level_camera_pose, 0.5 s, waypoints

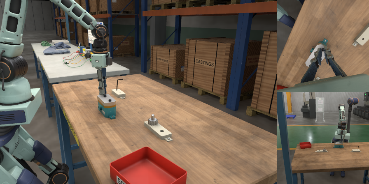R -176 330 1024, 0 100 -1, 23 1 97, 12. Base. Camera 431, 0 31 95, 100 0 0
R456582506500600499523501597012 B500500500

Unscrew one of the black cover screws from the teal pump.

R456583506500600499569501572027
